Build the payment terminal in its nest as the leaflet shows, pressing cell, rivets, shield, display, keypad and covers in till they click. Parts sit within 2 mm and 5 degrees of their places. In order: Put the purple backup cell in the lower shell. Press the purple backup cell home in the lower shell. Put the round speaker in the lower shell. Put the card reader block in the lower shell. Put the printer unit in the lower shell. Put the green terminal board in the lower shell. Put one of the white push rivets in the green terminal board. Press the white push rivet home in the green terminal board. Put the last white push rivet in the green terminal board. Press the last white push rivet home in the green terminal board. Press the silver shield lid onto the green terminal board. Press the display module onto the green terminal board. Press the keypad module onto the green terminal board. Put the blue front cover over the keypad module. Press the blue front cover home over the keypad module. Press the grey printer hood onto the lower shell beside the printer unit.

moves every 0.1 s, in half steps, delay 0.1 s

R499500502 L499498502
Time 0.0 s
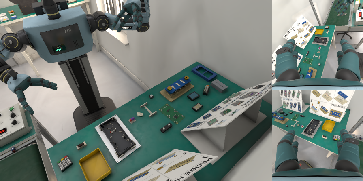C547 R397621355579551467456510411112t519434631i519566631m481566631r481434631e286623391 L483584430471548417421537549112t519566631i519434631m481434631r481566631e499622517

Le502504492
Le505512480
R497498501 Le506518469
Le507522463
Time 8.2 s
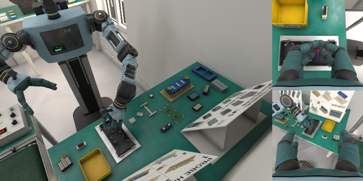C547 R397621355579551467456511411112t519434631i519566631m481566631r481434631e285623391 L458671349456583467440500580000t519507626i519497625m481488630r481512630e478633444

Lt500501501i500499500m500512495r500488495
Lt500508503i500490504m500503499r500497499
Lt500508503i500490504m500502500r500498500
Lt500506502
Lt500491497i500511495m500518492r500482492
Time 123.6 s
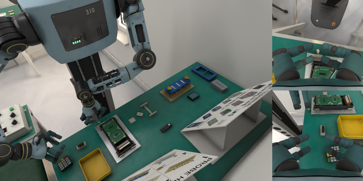C547 R410670328562564546560500420034t519475610i519525610m481525609r481475609e338602360 L436680368500600500567499574016t519516609i519484609m481484609r481516609e502615405

L500502504
L502508505497500501500
L502512505
L502514505
L501514503
L501516503
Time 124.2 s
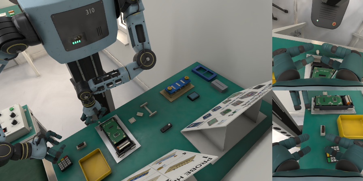C547 R410670328562564546560500420034t519475610i519525610m481525609r481475609e338602360 L436682368500600499567500574016t519516609i519484609m481484609r481516609e502615406

L501516503
L501514503
L501514503
L501514503
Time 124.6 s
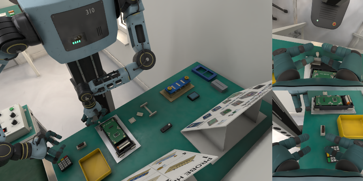C547 R410670328562564546560500420034t519475610i519525610m481525609r481475609e338602360 L436684368500600500567500574016t519516609i519484609m481484609r481516609e502616406

L501514503
L499514502
L499512502
L501510503
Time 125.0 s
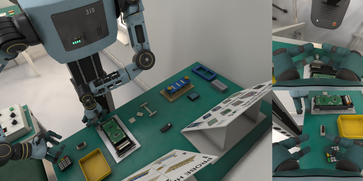C547 R410670328562564546560500420034t519475610i519525610m481525609r481475609e338602360 L436687368500600500567500574016t519516609i519484609m481484609r481516609e501616406

L501508503
L501508503
L501508503
hold
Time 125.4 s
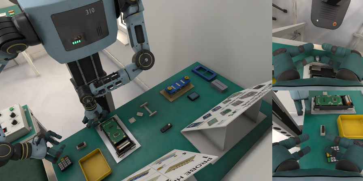C547 R410670328562564546560500420034t519475610i519525610m481525609r481475609e338602360 L436688368500600499567500574016t519516609i519484609m481484609r481516609e501616407

L501498503
L501498503
hold
Lr500501501
Lm500500501
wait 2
L501502503
L501504503t500495500i500505500m500505500r500495500
hold
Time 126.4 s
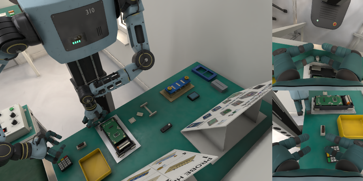C547 R410670328562564546560500420034t519475610i519525610m481525609r481475609e338602360 L436688368500600499567500574016t519516609i519484609m481484609r481516609e501617407

Lt500495500i500505500m500505500
Lt500495500i500505500m500505500r500496500
Lt500495500i500505500m500504501r500496501
Lt500495500i500505500m500499501r500500501
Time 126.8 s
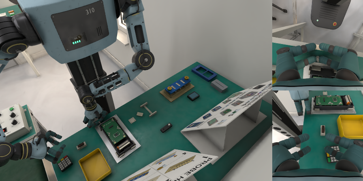C547 R410670328562564546560500420034t519475610i519525610m481525609r481475609e338602360 L436688368500600499567500574004t519510609i519490609m481490608r481511608e501617407

Lt500495500i500505500r500501501
Lt500500499i500501499m500502499r500498499
Lt500500499i500501498m500503499
Lt500500498r500498499
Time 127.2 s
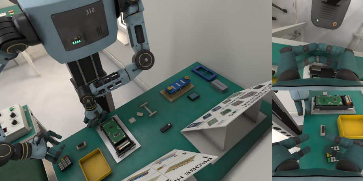C547 R410670328562564546560500420034t519475610i519525610m481525609r481475609e338602360 L436688368500600499567500574000t519507609i519493609m481490608r481510608e501617407

Lm500503499
Lr500497499
Lm500502499r500498499
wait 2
L501498503
L500494504
L500488504
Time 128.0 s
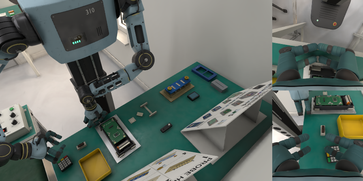C547 R410670328562564546560500420034t519475610i519525610m481525609r481475609e338602360 L436688368500600499567500574000t519507608i519493608m481491608r481510608e501617407

L498482503
L498478503
L498476503
L500472504
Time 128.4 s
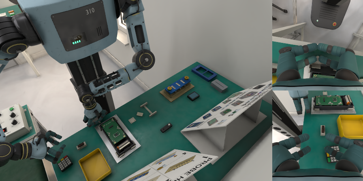C547 R410670328562564546560500420034t519475610i519525610m481525609r481475609e338602360 L436686369500600499567500574000t519507608i519493608m481491609r481510608e501616407

L501468503
L501474503
hold
L501494503
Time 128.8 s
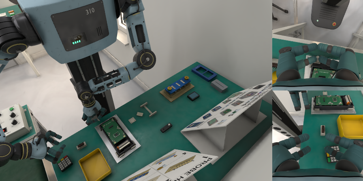C547 R410670328562564546560500420034t519475610i519525610m481525609r481475609e338602360 L436682369500600499567501574000t519507608i519493608m481491609r481510608e502616406

hold
hold
L499480502
L503462502502498501500
L520450497506488506500
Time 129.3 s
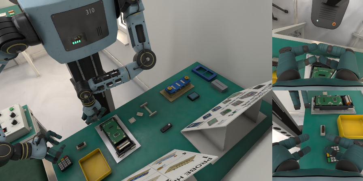C547 R410670328562564546560500420034t519475610i519525610m481525609r481475609e338602360 L436681369500600499567500574000t519507608i519493608m481491609r481510608e502616406

L542454491511476513500
L566466484517462523500
L585480479520454530500
L597490478522448535500
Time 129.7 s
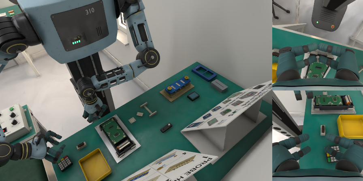C547 R410670328562564546560500420034t519475610i519525610m481525609r481475609e338602360 L440674368494600504559501580000t519507608i519493608m481491609r481510608e508615408

L602494477520444539500
L603496480517442539500
L603496480513442542500
L603496480509442542500
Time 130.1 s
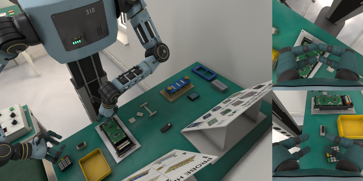C547 R410670328562564546560500420034t519475610i519525610m481525609r481475609e338602360 L455672364472596510534500594000t519507608i519493608m481491609r481510608e519615418

L601496479506442542500
L603496480502442542500
L602498481499442543500
L601498483496442544500e529492576
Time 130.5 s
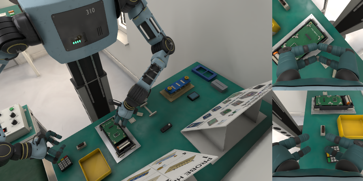C547 R410670328562564546560500420034t519475610i519525610m481525609r481475609e338602360 L470671360449586502503500600000t519507608i519493608m481491609r481510608e526614430

L601498483492442543500
L601496483488442542500
L599498482487442541500
L599498482483442539500
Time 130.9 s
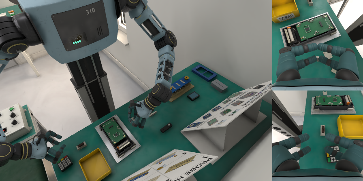C547 R410670328562564546560500420034t519475610i519525610m481525609r481475609e338602360 L485670357433572481472499596000t519507608i519493608m481491609r481510608e530613441

L598498484479442538500
L597498483475442536500
L597500483473442535500
L594500484471442532500
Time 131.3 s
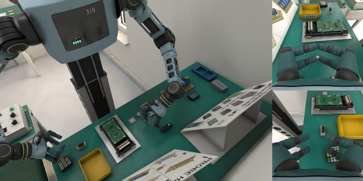C547 R410670328562564546560500420034t519475610i519525610m481525609r481475609e338602360 L501669353430554453444499583000t519507608i519493608m481491609r481510608e529615450

L591502484470442529500
L581510486470448525500
L569520488475456520500
L545532493482470513500
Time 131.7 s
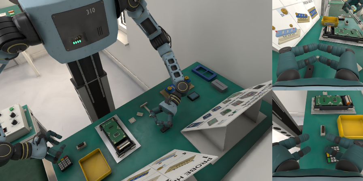C547 R410670328562564546560500420034t519475610i519525610m481525609r481475609e338602360 L516669350441534427422500563000t519507608i519493608m481491609r481510608e523618454

L523538497489482508500
L505530498
hold
hold
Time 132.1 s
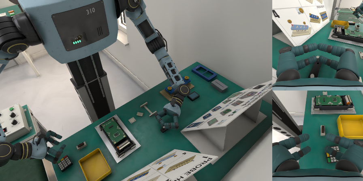C547 R410670328562564546560500420034t519475610i519525610m481525609r481475609e338602360 L522674348449524417415499552000t519507608i519493608m481491609r481510608e517622451

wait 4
L499500502
hold
L502502501
L502504501
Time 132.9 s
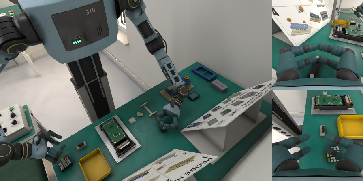C547 R410670328562564546560500420034t519475610i519525610m481525609r481475609e338602360 L522675348450524417414499552000t519507608i519493608m481491609r481510608e517622451

L501506503
L500508504
L500508504
L502508505
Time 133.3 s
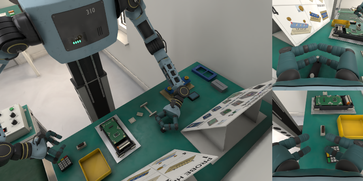C547 R410670328562564546560500420034t519475610i519525610m481525609r481475609e338602360 L522676348450524417414499552000t519507608i519493608m481491609r481510608e517622450

L500506504
hold
L501502503
hold
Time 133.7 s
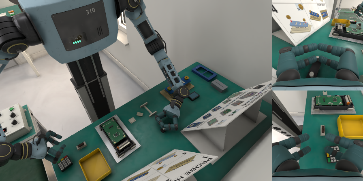C547 R410670328562564546560500420034t519475610i519525610m481525609r481475609e338602360 L522677349450524417414499552000t519507608i519493608m481491609r481510608e516623449

hold
hold
hold
Lt500502500i500498500m500500499r500500499
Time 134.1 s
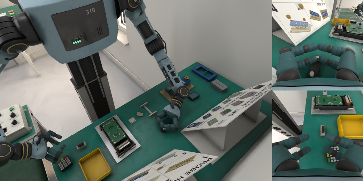C547 R410670328562564546560500420034t519475610i519525610m481525609r481475609e338602360 L522677349450524417414499552000t519507608i519493608m481491609r481510608e516623449

Lt500507500i500494500m500496500r500504500
Lt500510501i500491501m500493501r500506501
Li500492501m500493501r500506501
hold
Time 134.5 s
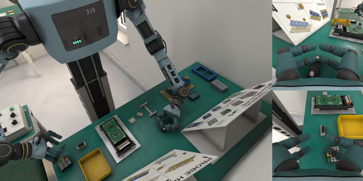C547 R410670328562564546560500420034t519475610i519525610m481525609r481475609e338602360 L522677349450524417414499552008t519512609i519489608m481488609r481513608e516623449

hold
hold
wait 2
L499480502
L499462502
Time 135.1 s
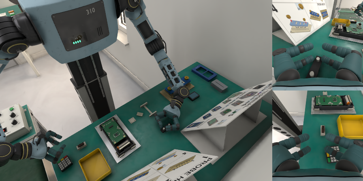C547 R410670328562564546560500420034t519475610i519525610m481525609r481475609e338602360 L522677349450524417414499552018t519517609i519483609m481483610r481517609e516623449

L499462502
L498476503498500499500
hold
hold
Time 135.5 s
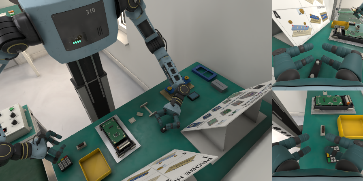C547 R410670328562564546560500420034t519475610i519525610m481525609r481475609e338602360 L522673349450524417414500552018t519517609i519483609m481483610r481517609e517622453

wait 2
Lt500502502i500498502m500498502r500502502
Lt500512513i500488513m500489513r500512513
Lt500528521i500470521m500471521r500530521
Lt500539519i500458519m500458519r500542519
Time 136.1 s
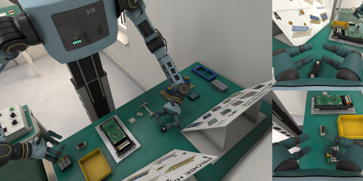C547 R410670328562564546560500420034t519475610i519525610m481525609r481475609e338602360 L522672349450524417414500552023t519520613i519481612m481480613r481519612e517622453

Lt500537509i500462511m500462511r500537511
Li500477503m500477503r500522503
Li500488499m500488499r500512499
Li500495499r500506499
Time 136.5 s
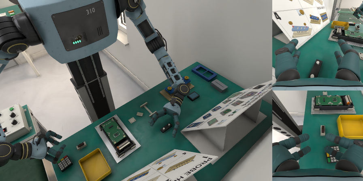C547 R410670328562564546560500420034t519475610i519525610m481525609r481475609e338602360 L522672349450524417414500552108t519563631i519439632m481439632r481561632e517622453

Lt500501500
L501494503501500498500
L501486503i500499500
L501480503505502496500t500488500i500513500m500512500r500487500
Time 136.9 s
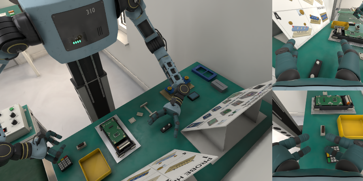C547 R410670328562564546560500420034t519475610i519525610m481525609r481475609e338602360 L522672349450524417414500552112t519566631i519434631m481434631r481566631e517622453

L499478502509506496500
L498480503513508493500t500489500i500512500m500512500r500488500e533478511
L498486503515510490500t500489500i500511500m500511500r500488500
L500490504516510488500t500488500i500512500m500511500r500488500
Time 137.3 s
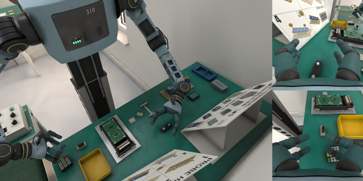C547 R410670328562564546560500420034t519475610i519525610m481525609r481475609e338602360 L522669349449528419416500554092t519554631i519446631m481445631r481555631e520620455

L500494504516512488500t500489500i500512500m500511500r500488500
L500494504516512488500t500489500i500511500m500511500r500488500
L500494504516512488500t500489500i500511500m500511500r500488500
L501494503516510488500t500488500i500512500m500511500r500488500
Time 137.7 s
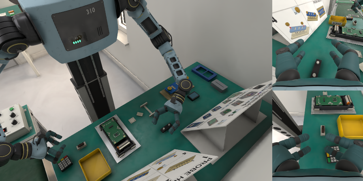C547 R410670328562564546560500420034t519475610i519525610m481525609r481475609e338602360 L522668349446538425419500558067t519541631i519458631m481457631r481542631e525616455

L500496504516510488500t500488500i500512500m500511500r500488500
L501496503516510488500t500488500i500512500m500512500r500488500
L500498504516512488500t500487500i500512500m500512500r500488500
L500496504517512486500t500494500i500512500m500513500r500488500
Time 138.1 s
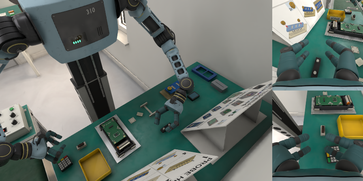C547 R410670328562564546560500420034t519475610i519525610m481525609r481475609e338602360 L522668350445548432422500563040t519527631i519471631m481470632r481529631e529614454

L500496504515512485500t500494500i500506500m500506500r500495500
L500496504515512485500i500505500m500506500r500495500
L501496503514510487500t500495498i500505498m500505498r500496498
L499496502514510487500t500499500i500501500m500502500r500499500
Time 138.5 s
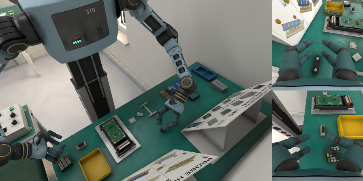C547 R410670328562564546560500420034t519475610i519525610m481525609r481475609e338602360 L522668350445558440426500568021t519518631i519481631m481480632r481519631e532611453

L499496502515510485500i500501500m500502500r500499500
L498496503515512485500
L500496504515512485500
L500496504513512484500
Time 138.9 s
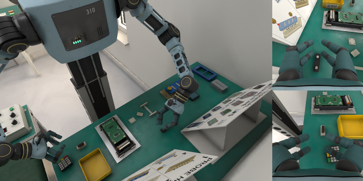C547 R410670328562564546560500420034t519475610i519525610m481525609r481475609e338602360 L522668350446566448430500572018t519517631i519483631m481483631r481517631e535609450

L500496504513512484500
L498496503513510484500
L499496502512510486500
L499496502511510485500
